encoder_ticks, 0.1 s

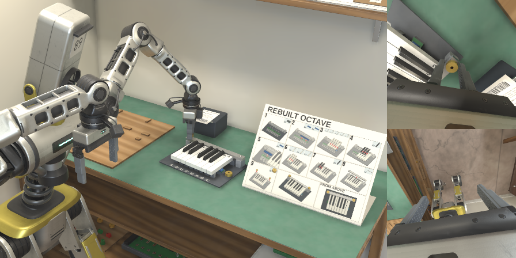R joints 139 35 -99 106 -46 98 -109, 322 -113 341, 0 0 -100, 0 -100 0, 110. L joints 13 130 -72 100 139 -42 158, 153 616 64, 0 0 -100, -38 92 0, 31. Torso joints 410. Base. Camera 1097 -967 1033, -45 77 -46, 86 52 2
3634,2446,924,3258,1527,3164,813,110,2193,3525,1228,3183,3624,1569,3850,31,410,0,0,2048

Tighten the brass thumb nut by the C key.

3634,2446,924,3258,1527,3164,812,110,2192,3524,1228,3183,3623,1569,3852,31,410,0,0,2048
